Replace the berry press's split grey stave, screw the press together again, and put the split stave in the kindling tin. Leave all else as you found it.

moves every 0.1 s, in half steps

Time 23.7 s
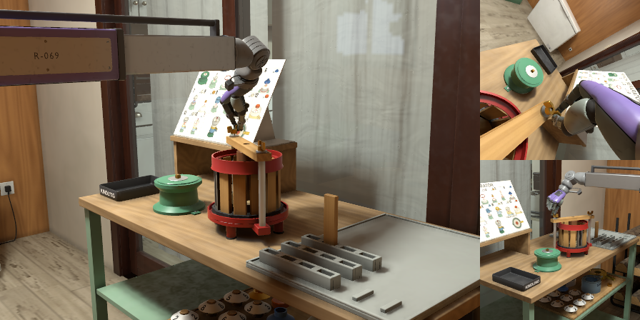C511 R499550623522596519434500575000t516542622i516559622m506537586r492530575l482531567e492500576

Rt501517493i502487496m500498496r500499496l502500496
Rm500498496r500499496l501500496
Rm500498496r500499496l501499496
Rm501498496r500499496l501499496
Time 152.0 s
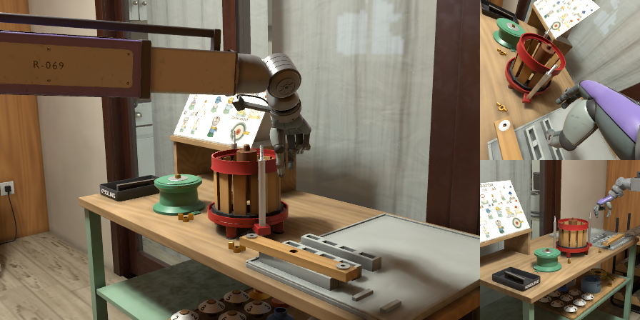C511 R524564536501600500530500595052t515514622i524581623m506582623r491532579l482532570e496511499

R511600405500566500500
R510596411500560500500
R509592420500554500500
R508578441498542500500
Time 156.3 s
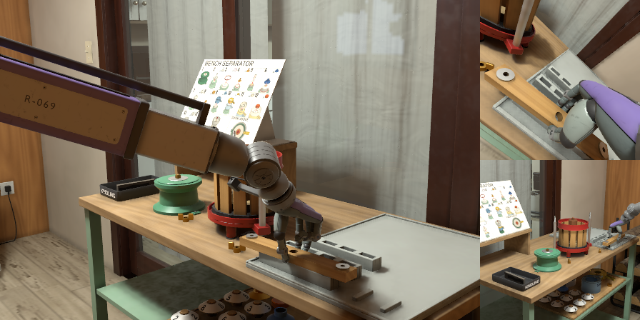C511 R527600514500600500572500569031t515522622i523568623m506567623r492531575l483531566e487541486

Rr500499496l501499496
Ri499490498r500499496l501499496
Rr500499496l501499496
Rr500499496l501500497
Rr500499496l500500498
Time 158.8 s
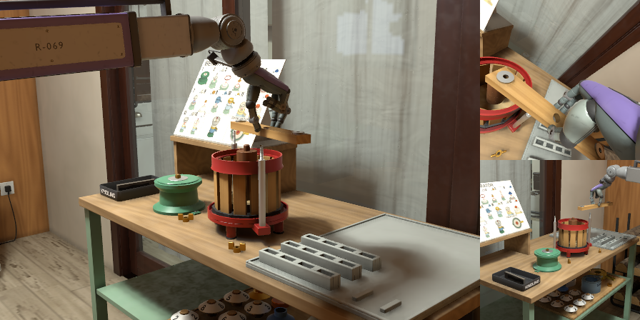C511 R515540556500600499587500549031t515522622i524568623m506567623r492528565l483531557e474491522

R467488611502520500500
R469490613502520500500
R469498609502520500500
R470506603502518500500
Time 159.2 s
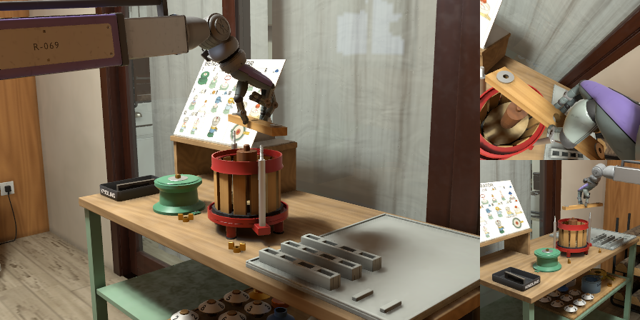C511 R509539579500600500593501536031t515522622i524568623m506567623r492528565l483531557e468490544

R472516589502516500500
R478524570500512500500
R486528545500508500500
R493524523
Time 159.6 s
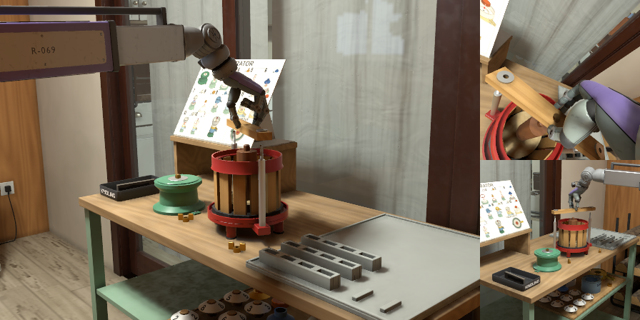C511 R505544592500600500596501529031t515522622i524568623m506567623r492528565l483531557e464494560

R497516508
R498510500
hold
hold
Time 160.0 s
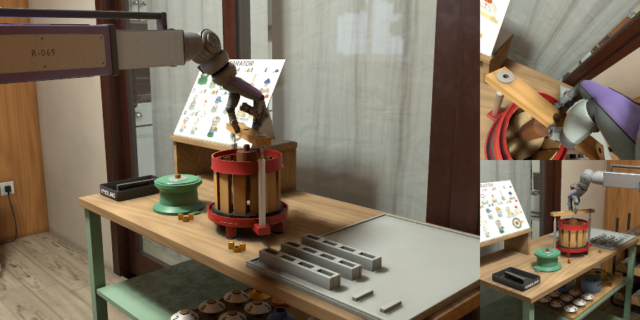C511 R505547593500600500596501529031t515522622i524568623m506567623r492528565l483531557e464497561

hold
hold
R501496496
R501494494
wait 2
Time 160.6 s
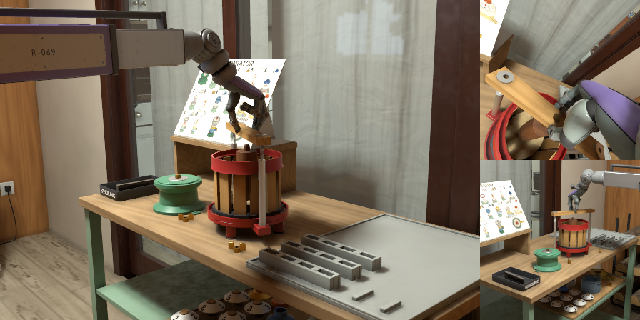C511 R505546592500600500596500529031t515522622i524568623m506567623r492528565l483531557e464496561

hold
Rt500522494r500501498l501500500
hold
R500496498500500498500
hold
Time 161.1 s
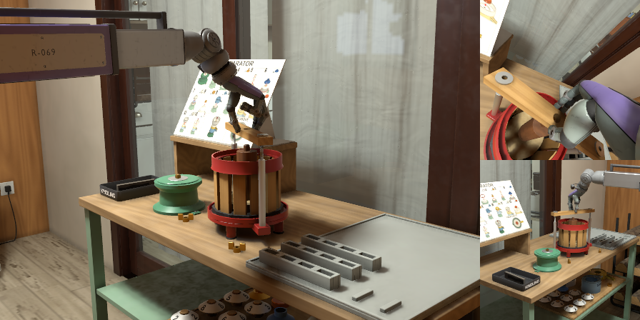C511 R505546592500600500596500529031t514522622i524567623m506567623r492529564l483531556e464496561

R500498498500498498500
hold
hold
R498496498500498500500t503522494
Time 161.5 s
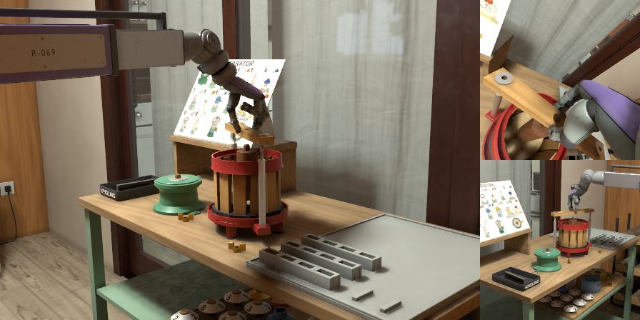C511 R505547592501600500595499530031t514522622i524567623m506567623r492529564l483531556e464497561

hold
hold
R501498496502500498500
hold
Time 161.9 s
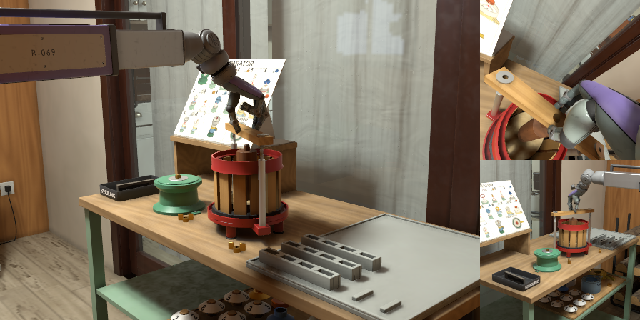C511 R505547593501600500595499531031t515522622i524568623m506567623r492529564l483531556e464497560

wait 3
R498496498
hold
R498496498500502502500
R500496498
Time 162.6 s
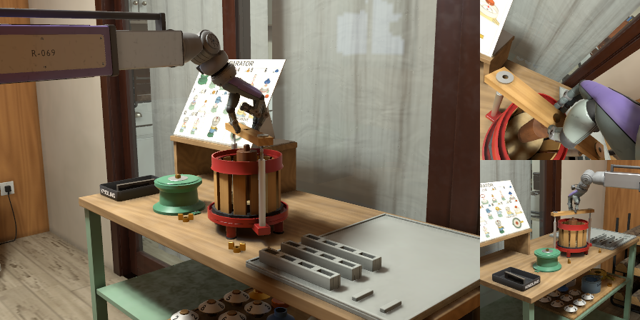C511 R505547592501600500595499530031t515522622i524568623m506567623r492529564l483531556e463497560

hold
hold
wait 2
R498496498
R498496498498502500500
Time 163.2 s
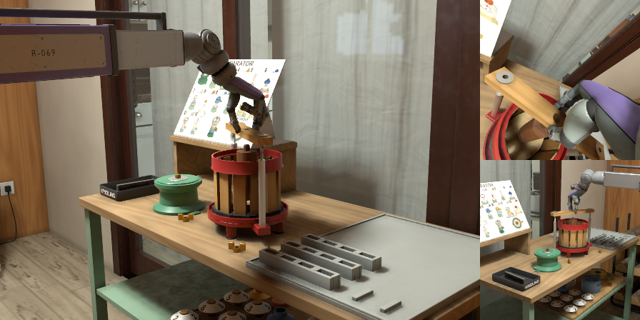C511 R505547593501600500595499530031t515522622i524568623m506567623r492529564l483531556e464497561

hold
R499496496
hold
hold
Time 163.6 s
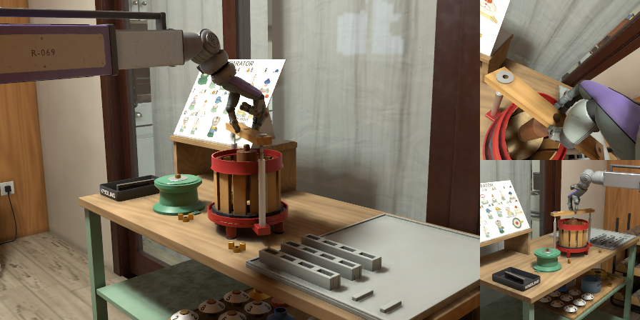C511 R505547592501600499596500529031t515522622i524568623m506567623r492529564l483531556e463497561

R498496498
hold
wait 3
R500498498498500500500
R500502498
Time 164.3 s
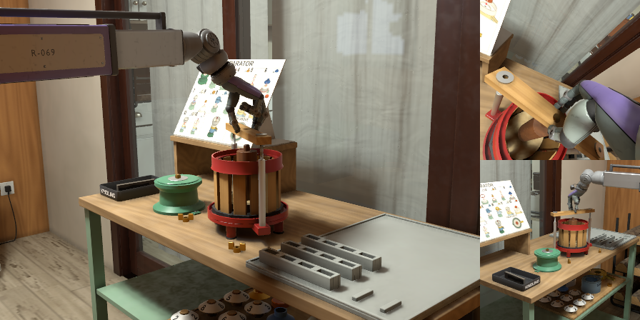C511 R505547593501600498596500529031t515522622i524568623m506567623r492529564l483531556e463497561

R500508498
R501510496
R501508496
hold
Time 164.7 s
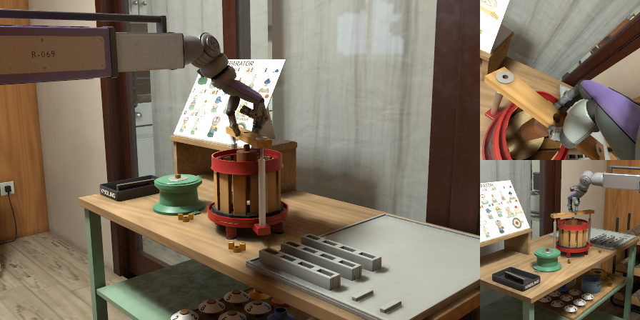C511 R505549593501600498596500529031t515522622i524568623m506567623r492529564l483531556e463498562

Rt502522493i498489497m500489496
hold
hold
hold
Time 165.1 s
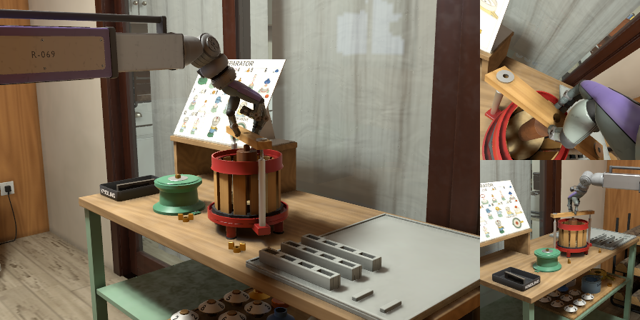C511 R505549593501600498596500529031t515522622i523568623m506567623r492529564l483531556e463499562

hold
hold
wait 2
R498504498
R498510498
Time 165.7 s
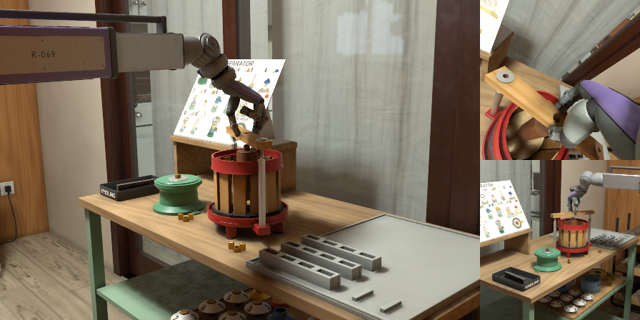C511 R505549593501600498596500529031t515522622i523568623m506567623r492529564l483531556e463499562

R498514498
R501514496500500498500
R501516496
R498516498
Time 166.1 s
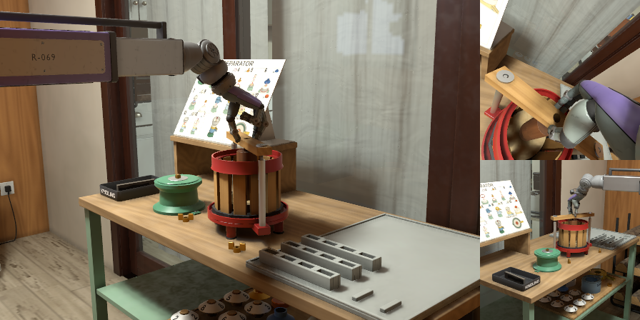C511 R505553592502600498596499529031t515522622i523568623m506567623r492529564l483531556e463502562

R498516498
R498514498
R501508496
hold
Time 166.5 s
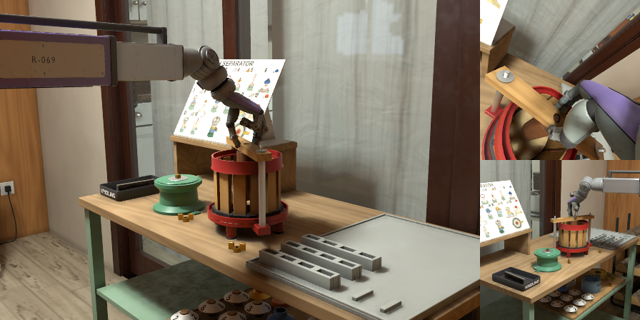C511 R505556593502600498596499529031t515522622i523568623m506567623r492529564l483531556e463505562

hold
Rt501511497i500495499m500494498r500500499
Rt499500500i500501500m499500500r500500499
Rt500499500m500501500r499500500
R498498498m500501500r499500500
R498494498t500499500i500501500m500501500r500500499
R500486498i500501500m500501500r500500499
R501478496t500496500i500505500m500505500r500500501l500500501
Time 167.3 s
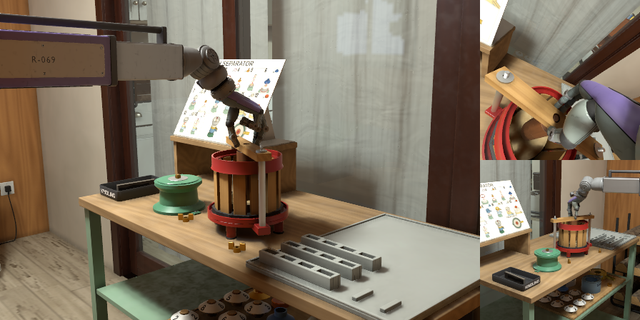C511 R505555593502600498596499529036t515519622i523570623m506570623r492529565l483531556e463504562

R501470496t500494500i500509501m500511500r500500505l500500502
R499466496t500494500i500509500m500511499r500499506l499500508
R500466498t500497500i500506500m500507499r499502508l500499508
R500478498r499502508l499501510
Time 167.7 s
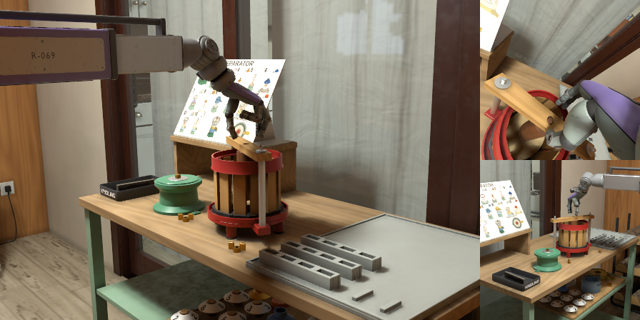C511 R505549592502600498596499529052t515513622i523579623m506581623r492529571l482531563e463499562

Ri500502500
Rr500501503l500502505
Rr500501501
Rl500501502
Ri500501500m500499500
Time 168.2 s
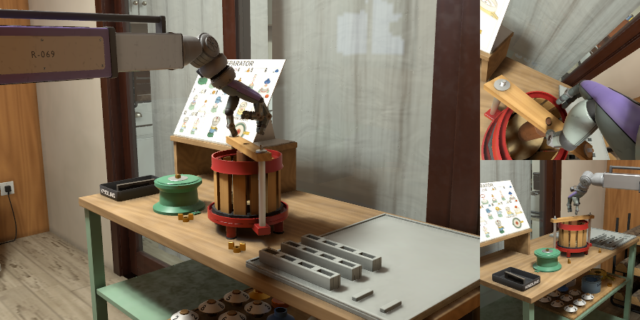C511 R505549593502600498596499529053t515514622i523581623m506582623r491532578l482532570e463499562

Rt500495501i498507500m499490498
Rt500486501i496515498m498475489
Rt500480500i494519496m499463476
Rt500482499i494515496m501467470
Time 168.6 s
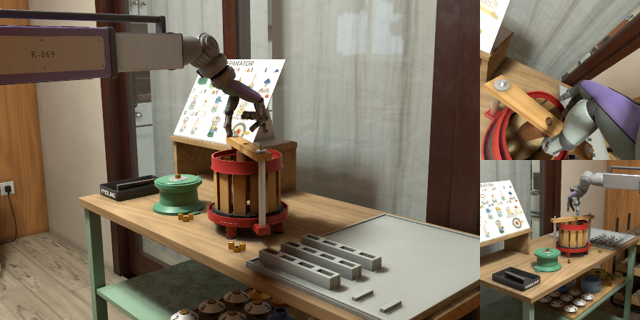C511 R505549593502600498596499529062t515497623i518598621m505550606r491532578l482532570e463499562

Rm501480476
Rm501492487
Rm501498494
hold
R499494494500498500500t501504500i500497501
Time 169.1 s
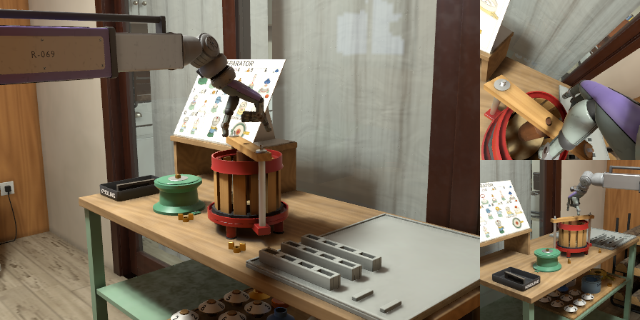C511 R505549593502600498596499529065t515490622i516603619m506537587r491532578l482532570e463499562

R498492488498494500500t501507500i500494502
R498488473498486500500t500510500i499491503
R496484457496478499500t500510500i500490503
R495484445494470497500t500511500i500490502
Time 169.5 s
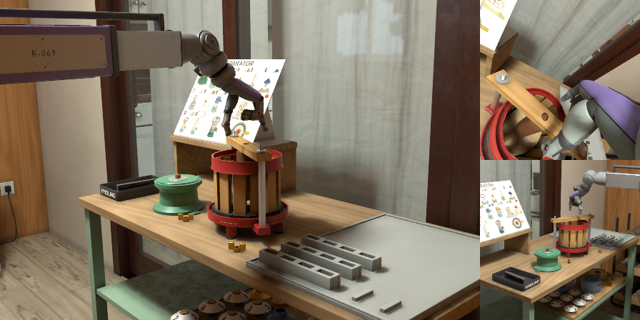C511 R504547588502600497593499537050t515500622i515594621m507537587r491532578l482532570e463497557

R494486437494464497500t500511500i500490502
R493492434494464497500t500510500i500489501
R493494432494464497500t500508500i500490501
R493498432493462495500t500506500i500490500
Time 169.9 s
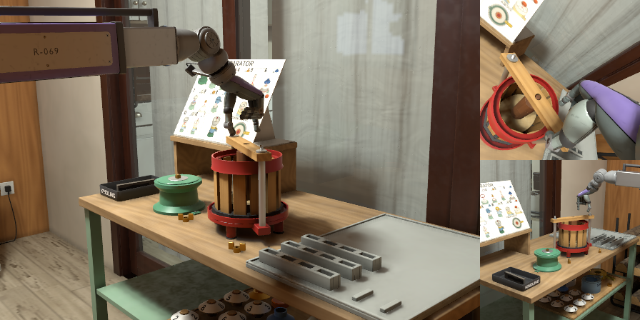C511 R503545576506600493581499559032t515512622i515581623m507537587r491532578l482532570e463496541

R493500434493462495500t500504500i500490500
R493502432495462495500t500505500
R493504432495464495500t500506500i500494500
R493510432495464495500t500508500i500494500
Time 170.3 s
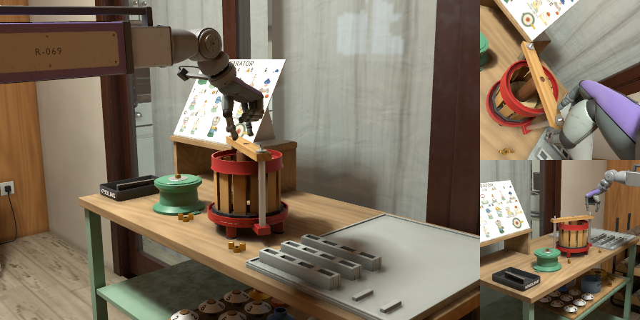C511 R502546563512599491563499578020t515519622i515571623m507537587r491532578l482532570e463496527

R493516434495464495500t500508500
R494526443497468496500t500504500
R494542455497474496500t500504500
R496560467496482497500t500503499i500496499
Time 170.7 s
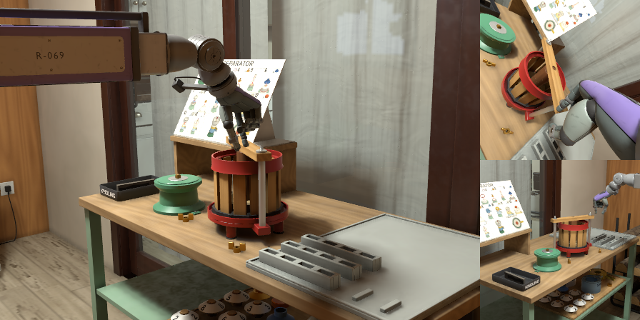C511 R501551552517598492545500590011t515525622i515566623m507537587r491532578l482532570e463501515

R499570480498490498500t500511497i501488498m500499498r500499497l501500499
R499576490500494500500t500502500i500501500m499500500r500499500l501500501
R499580492t501507498i501496499m500499499r500499499l501500500
R499582494500498500500t500497501i499506501m500500501r500500501l500500501
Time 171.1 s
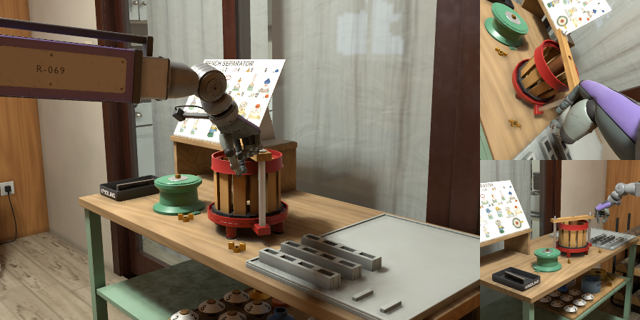C511 R501566549518598492539500592002t515532621i516562622m506536586r491531578l482532570e464513512

R499580494500498498500i499504501l500500501
R499580494
R499578492500496500500
R499578494
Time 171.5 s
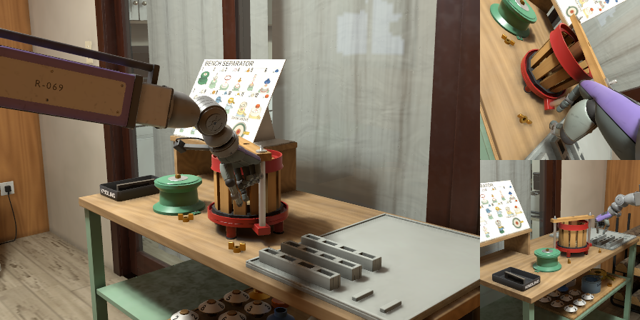C511 R501583548519598493538500593006t515530622i515566623m506536587r491531578l482532570e464527511

R499576494
R499570496500498500500
R499558496
R499542496
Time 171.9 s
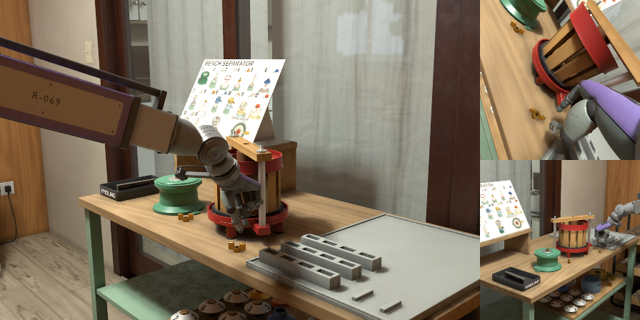C511 R501597548519598493536500593007t515529622i515566623m506536587r491531579l482532570e465538511

R498526498
R498512498
hold
R500500498
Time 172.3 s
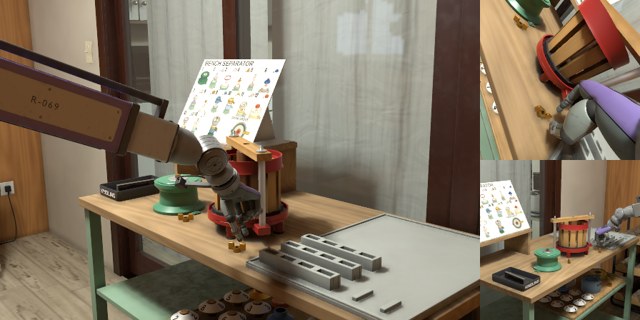C511 R501601547519598493536500593007t515529622i515566623m506536587r491531579l482532570e465542511

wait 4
R500498500
hold
hold
hold
R500514502500494500500
R499528504500490500500
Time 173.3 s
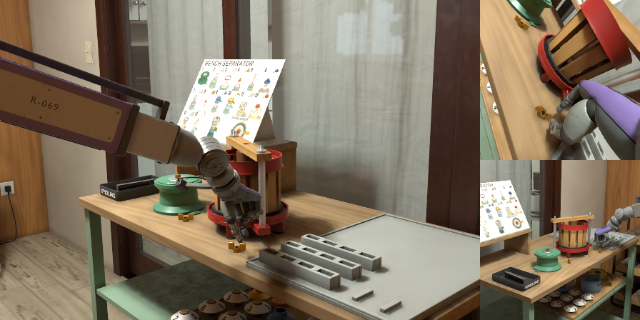C511 R501603548519598493534500594007t515529622i515566623m506536587r491531579l482532570e465542511

R500536502
R498530500
R498518498
R500506498
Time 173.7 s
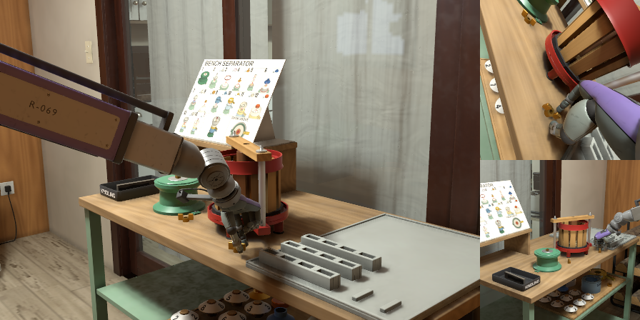C511 R501608548519598493532500595007t515529622i515566623m506536587r491531579l482532570e466548511

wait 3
Rt500503500i501496499
Rt500505500i501495499
Ri500498500
Rt500504500i500503500
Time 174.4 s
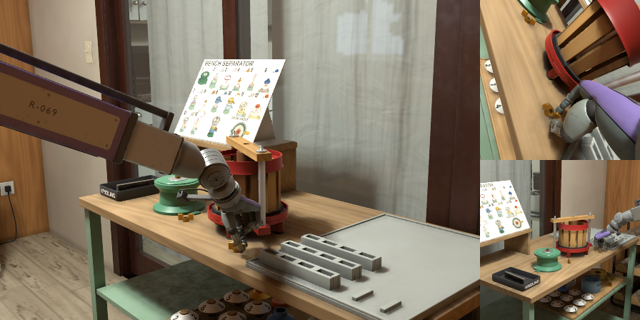C511 R501608548519598493532500595001t515533622i516562622m506536587r491531579l482532570e466548511

Rt500504500i500502500
Ri500498500
Rt500503500i500499500
Rt500504500i500501500
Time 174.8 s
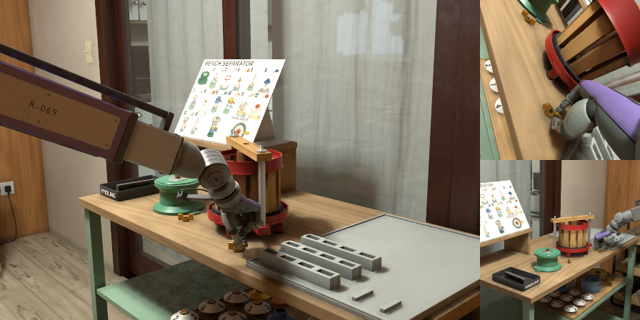C511 R501608548519598493532500595000t515537622i516562622m506536587r491531579l482532570e466548511

Ri500499500
Rt499503500i500496499
Rt499504500
Ri501497499
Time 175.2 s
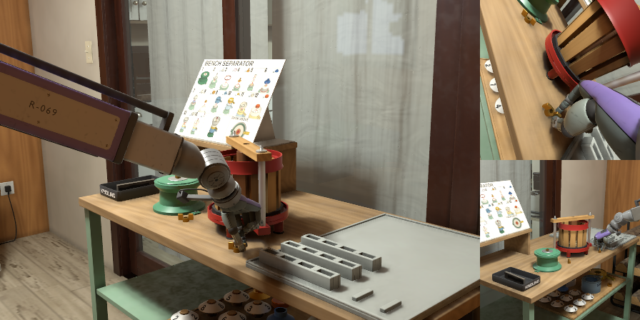C511 R501608548519598493532500595000t515539622i516560622m506537587r491531579l482532570e466548511

Rt500505500i500503501
Ri499505501
Rt500506497i499503500m500499499r500500499l501500500
Rt501515494i501492498m500498496r500499496l501500497
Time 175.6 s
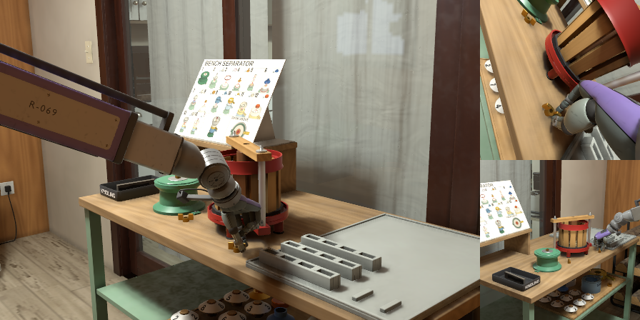C511 R501608548519598493532500595000t516541623i516563622m506537587r491531578l482532570e466548511

Rt500503499i500501500m500499500r500500499l500501500
Rt499499500i499507501
Rt500505497i500501500m500498499r500501500l500500501
Rt500512494i501492498m500498496r500499496l501499497
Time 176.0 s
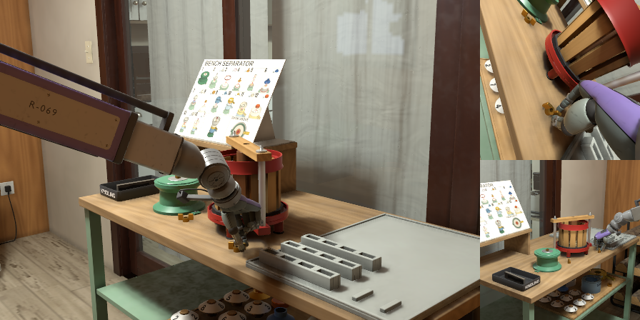C511 R501608548519598493532500595000t516541622i515566622m506537587r491531578l482532570e466548511

Rt501515493i502487497m500498496l502499496
Rm500498496r500499496
Rt500512495i501492498m500498496r500499496l502500496
Rm500498496r500499496l501500496
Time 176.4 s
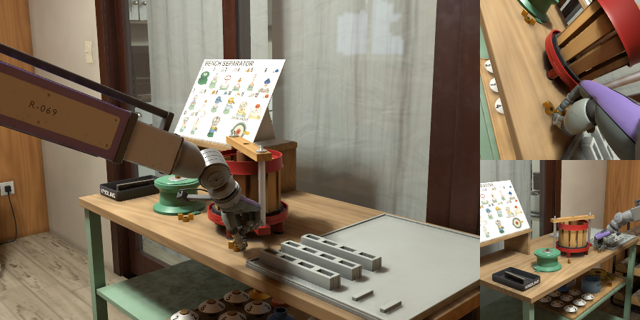C511 R501608548519598493532500595000t517545620i516561622m506536583r492530573l483531565e466548511

Rm501498496r500499496
Rm501498496r500499496l501499496
Rm501499496r500499496
R500496500r500499496l500500497
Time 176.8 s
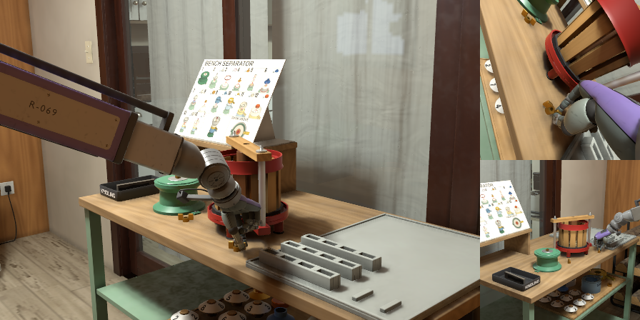C511 R501608548519598493532500595000t517545620i516562622m506536582r492529569l483530560e466548511

R500486500m500499496r500500496l500500498
R498472498
R500450498
R500430498m500499496r500500497l501500499
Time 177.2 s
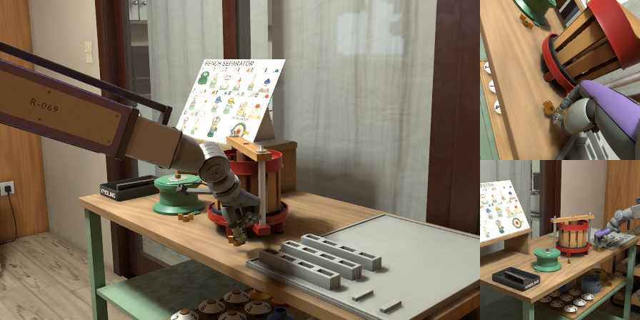C511 R501603548519598493532500595000t517546620i516562622m506536580r492529566l483531557e466544511

R502412500
R502400500t500510496i502491498m500499496
R502398500m500499496
R502398500
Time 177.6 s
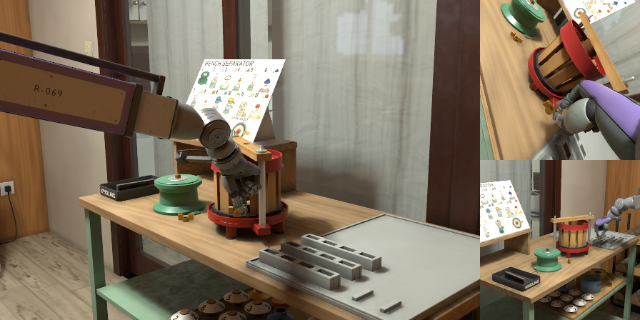C511 R501585548519598493532500595000t517546620i516563622m506536576r492528564l483531556e466528511

R502398500i501490498m501499497
R502396500
R504398501i501489497m500499497
R506398503t500511496i501488497
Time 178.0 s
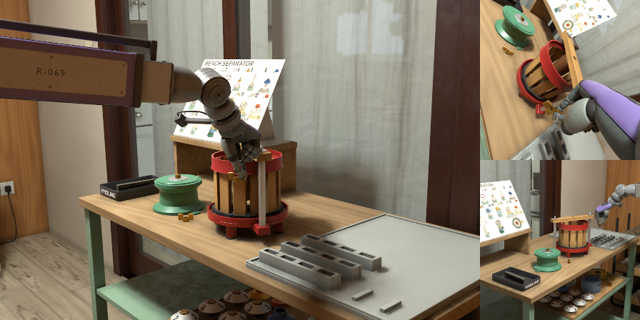C511 R501564549519598493532500595000t517546620i516562622m507535574r492528564l483531556e465511511

R517406512
R529412522500502500500t500512495i502488497m500498498
R546420532500504500500
R553432539500504500500
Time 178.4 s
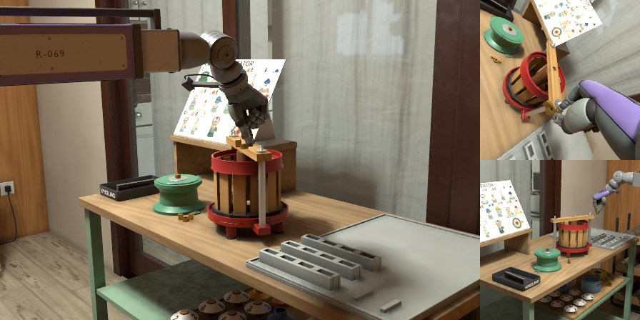C511 R507547553519598493533500594000t516546621i516563622m506534572r492528564l483531556e470497515

R555464542500504500500i502487497m501499497
R548496535500504500500
R530518520
R513522508t501514494
